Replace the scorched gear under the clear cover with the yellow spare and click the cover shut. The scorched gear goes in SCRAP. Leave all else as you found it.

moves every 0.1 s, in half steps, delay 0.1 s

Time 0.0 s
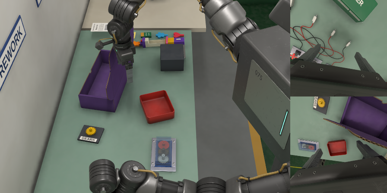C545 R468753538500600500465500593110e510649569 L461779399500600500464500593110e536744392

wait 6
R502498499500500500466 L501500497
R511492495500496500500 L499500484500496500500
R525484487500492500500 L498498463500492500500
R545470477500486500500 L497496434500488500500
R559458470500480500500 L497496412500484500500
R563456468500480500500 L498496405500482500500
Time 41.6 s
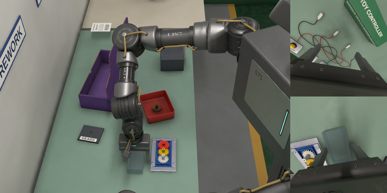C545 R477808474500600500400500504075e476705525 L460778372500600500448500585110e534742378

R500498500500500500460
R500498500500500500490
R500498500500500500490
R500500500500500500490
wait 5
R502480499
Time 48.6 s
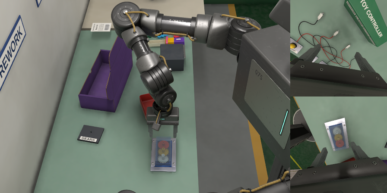C545 R503781481500600500400500504076e476687528 L460778372500600500448500585110e534741378

hold
hold
hold
hold
hold
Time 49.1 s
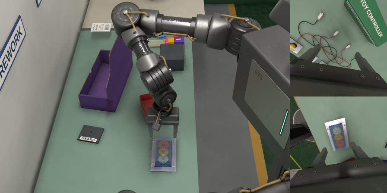C545 R503781481500600500400500504076e476687528 L460778372500600500448500585110e534741378

hold
hold
hold
hold
hold
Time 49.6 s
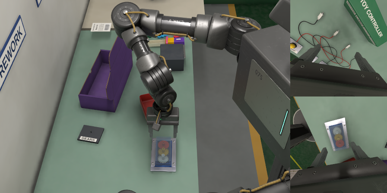C545 R503781481500600500400500504076e476687528 L460778372500600500448500585110e534741378

done
